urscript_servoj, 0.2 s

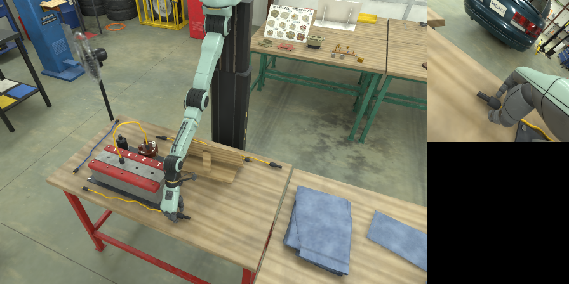R joints -5 47 26 7 -44 -2, 805 108 14, -14 9 -99, 99 10 -13, 22, tips 20 27 149, 20 85 150, 8 52 90, -13 48 80. Torso joints 750. Base. Camera 1439 591 1186, -67 -31 -67, -41 91 -2
servoj([-0.0891, 0.8235, 0.4525, 0.1222, -0.7596, -0.0349])
rq_move(205)
set_thumb([0.020, 0.027, 0.149])
set_index([0.020, 0.085, 0.150])
set_middle([0.008, 0.052, 0.090])
set_ring([-0.013, 0.048, 0.080])
set_torso([0.750])
set_base([0.000, 0.000, 0.0000])

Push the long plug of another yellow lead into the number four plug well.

servoj([-0.0895, 0.8264, 0.4437, 0.1212, -0.7579, -0.0341])
rq_move(219)
set_thumb([0.020, 0.032, 0.149])
set_index([0.021, 0.081, 0.150])
set_base([0.000, 0.000, 0.0001])
